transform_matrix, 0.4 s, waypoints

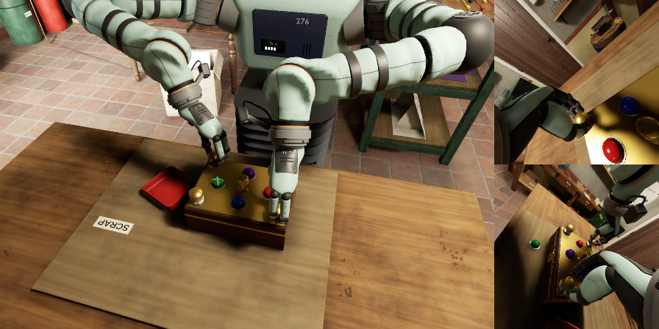R 505 -78 115, 0 -2 -100, 55 84 -1, 17, tips 13 25 104, 20 55 106, 4 55 105. L 605 73 115, 0 -1 -100, -98 -21 0, 17, tips 13 -25 104, 20 -55 105, 4 -55 105. Base. Camera 946 119 558, -68 -20 -70, -26 97 -2
right matrix: -0.837 0.546 0.000 0.505 0.546 0.837 -0.016 -0.078 -0.009 -0.013 -1.000 0.115; gripper: 0.017; thumb: 0.013 0.025 0.104; index: 0.020 0.055 0.106; middle: 0.004 0.055 0.105
left matrix: 0.209 -0.978 0.000 0.605 -0.978 -0.209 -0.010 0.073 0.010 0.002 -1.000 0.115; gripper: 0.017; thumb: 0.013 -0.025 0.104; index: 0.020 -0.055 0.105; middle: 0.004 -0.055 0.105
base: 0.000 0.000 0.000

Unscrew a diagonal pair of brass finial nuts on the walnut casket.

right matrix: -0.951 -0.310 -0.002 0.506 -0.310 0.951 -0.007 -0.078 0.004 -0.006 -1.000 0.114; gripper: 0.003; thumb: 0.012 0.039 0.100; index: 0.019 0.047 0.103; middle: 0.005 0.047 0.102
left matrix: 0.894 -0.448 0.000 0.605 -0.448 -0.894 0.001 0.073 -0.001 -0.001 -1.000 0.114; gripper: 0.002; thumb: 0.014 -0.037 0.100; index: 0.019 -0.048 0.103; middle: 0.004 -0.048 0.102
